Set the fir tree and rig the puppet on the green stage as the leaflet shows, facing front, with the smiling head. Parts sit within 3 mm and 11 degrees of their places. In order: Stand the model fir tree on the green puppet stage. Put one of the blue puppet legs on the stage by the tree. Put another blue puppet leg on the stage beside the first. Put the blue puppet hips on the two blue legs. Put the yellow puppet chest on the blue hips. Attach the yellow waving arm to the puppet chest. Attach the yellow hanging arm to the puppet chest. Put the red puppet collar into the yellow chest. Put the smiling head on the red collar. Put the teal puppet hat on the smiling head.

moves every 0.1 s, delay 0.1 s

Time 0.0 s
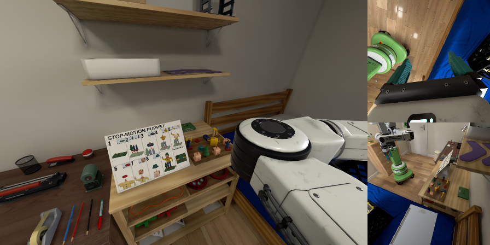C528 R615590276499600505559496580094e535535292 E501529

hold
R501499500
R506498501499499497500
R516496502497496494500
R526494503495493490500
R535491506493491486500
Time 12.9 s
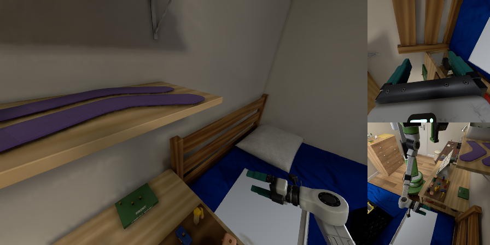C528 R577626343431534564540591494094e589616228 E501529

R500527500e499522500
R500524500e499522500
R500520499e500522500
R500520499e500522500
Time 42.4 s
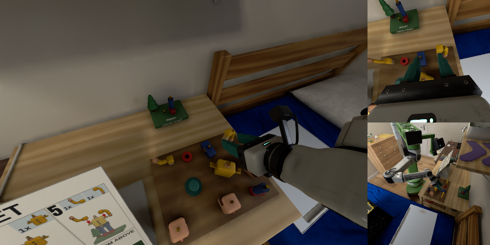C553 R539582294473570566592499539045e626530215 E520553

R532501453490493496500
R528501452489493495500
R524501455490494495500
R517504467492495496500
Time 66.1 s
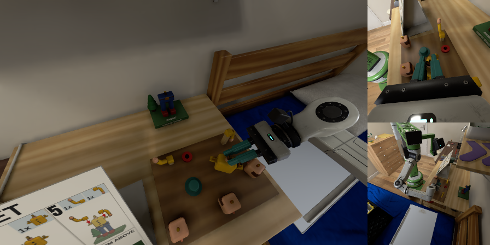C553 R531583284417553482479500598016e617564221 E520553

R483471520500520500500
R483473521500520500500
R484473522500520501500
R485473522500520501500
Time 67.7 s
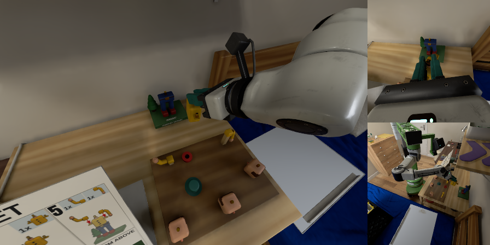C553 R506557318449553567579500561016e613517243 E520553

R488499520500521500500
R488499519501521500500e466503535
R489499519501521499500e461490534
R489499519500521499500e459488532
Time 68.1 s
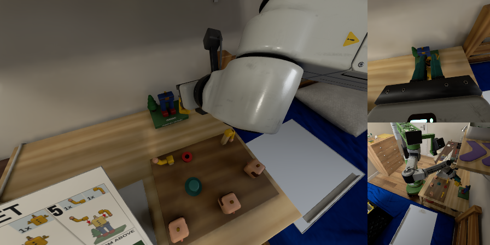C553 R501557326470553579594501535016e601521257 E520553

R489499518500521499500
R489499517500521500500
R488498517500521500500
R489498517500521499500
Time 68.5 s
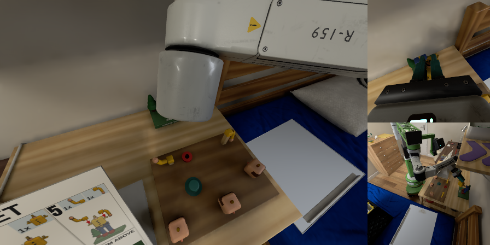C553 R496556334494553585600501506016e584517269 E520553

R489498516500520499500
R488497516500520499500
R488497516500520500500e450488513
R488497515500520500500e447478509
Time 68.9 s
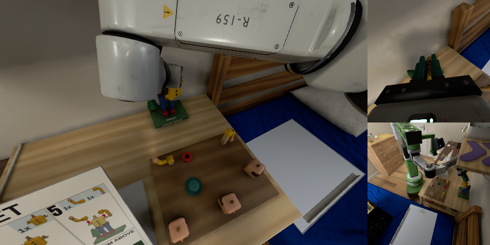C553 R491556341519553582597500477016e564517278 E520553

R489497515500520500500e447477505
R488497514500520500500e448487503
R488496513500519500500e450494501
R490501510500515500500e459496499
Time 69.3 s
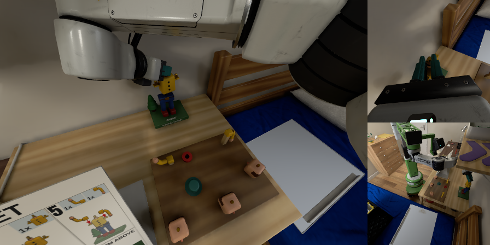C553 R487555348543553573586500450016e543510281 E520553

R494509506500509500500e473502500
R497511503500504500500e487504500
Re495505501
hold
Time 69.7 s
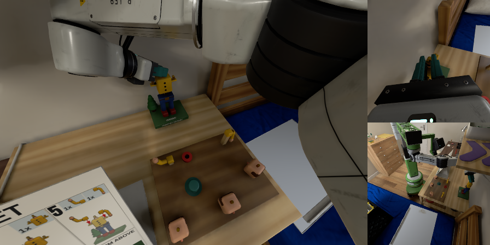C553 R484558350551554567580500439016e530510281 E520553

hold
hold
R501500500
R502502501
R502503501
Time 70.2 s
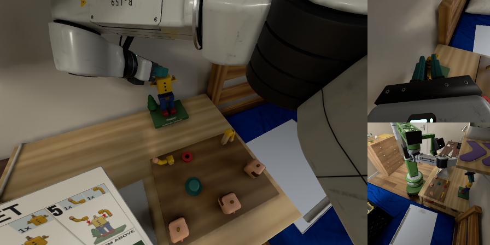C553 R484558350551554567580500440016e530511281 E520553

R501504501
R500504500
R500504500
R500504499
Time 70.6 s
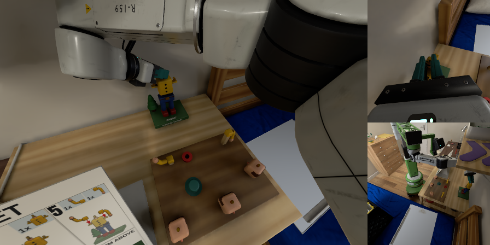C553 R485560351551554567580500440016e530512281 E520553

R500505499501501499500
R500505500
R500504500500500500500
R500503500
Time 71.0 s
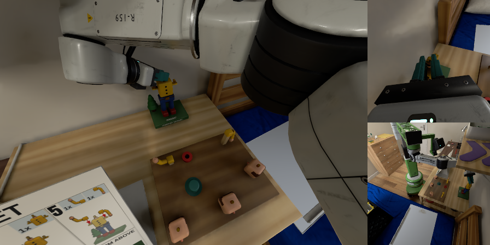C553 R485562351552553567579500439016e530513281 E520553

hold
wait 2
R501500500500500500517
hold
hold
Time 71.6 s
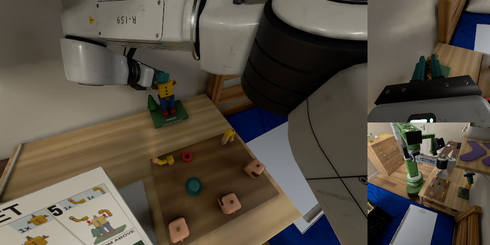C553 R485563351552553567580500439016e530513281 E520553

hold
hold
hold
hold
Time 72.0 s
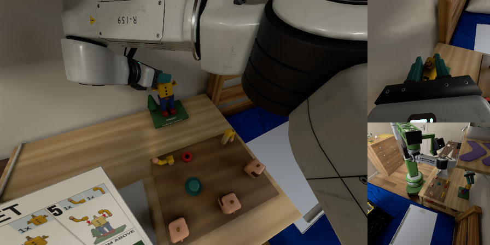C553 R485563351552553567580500439033e530513281 E520553

hold
R493497490
R486495481500499500500e491491498
R484496477499494501500e500488498
R489499478498489501500e512489499
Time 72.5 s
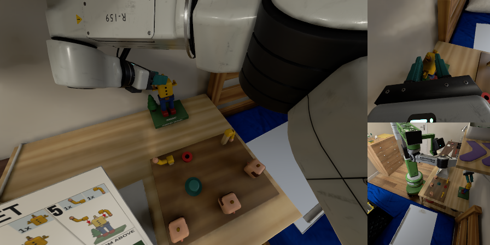C553 R481562346550553568580500441033e528512281 E520553

R495502482497484501500
R498505486497481502500
R501506489497481502500
R501506489497481501503
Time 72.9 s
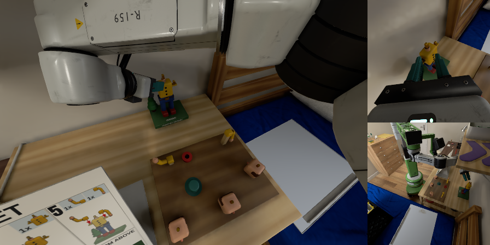C553 R479564339532557576592500461033e537508281 E520553

R501506488496480501500
R501506488496480501500
R502506488496481501500
R501506488496481500500
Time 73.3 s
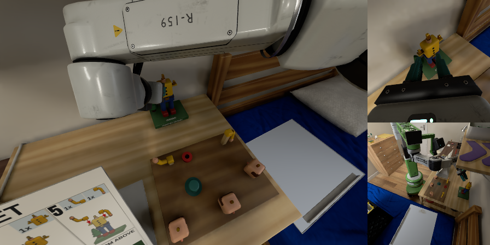C553 R479566334512560579599500486036e551507279 E520553

R501506487496480500500
R501506486497480500500
R502506486497480500500
R502506487496480500503e528498489
